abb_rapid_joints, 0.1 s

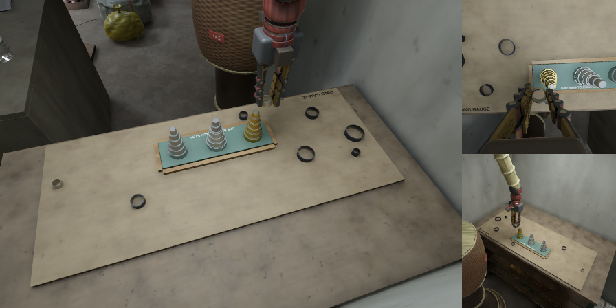R joints -37 14 44 99 2 23 -12, 406 285 166, -1 1 -100, 73 -68 -1, 28. Torso joints 415. Camera 887 446 635, -50 -27 -83, -51 86 3
MoveAbsJ [-36.6,13.6,43.8,99.2,1.8,22.9,-12.0], vmax, fine, tool0;
g_MoveTo 28.2;
Set_torso [414.6];

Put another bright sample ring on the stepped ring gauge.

MoveAbsJ [-30.5,14.8,42.6,97.2,0.3,24.9,-16.8], vmax, fine, tool0;
g_MoveTo 19.4;
